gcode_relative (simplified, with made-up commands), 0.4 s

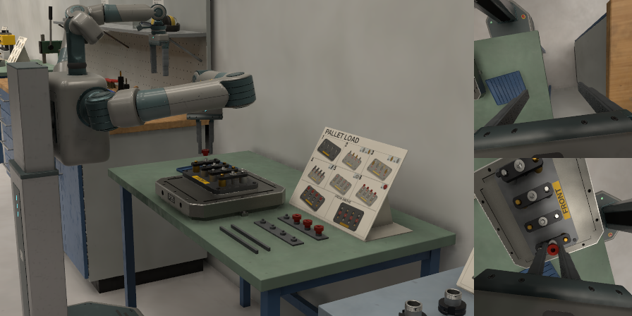R 473 -135 166, 0 0 -100, -87 50 0, 29. L 540 469 393, 0 0 -100, 0 100 0, 128. Base. Camera -514 -2217 703, 46 86 -24, 88 -47 0

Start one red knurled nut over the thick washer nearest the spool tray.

T1 G91 G1 X0.7 Y-1.8 Z-0.8 A0.0 B0.0 C0.0 S0.0
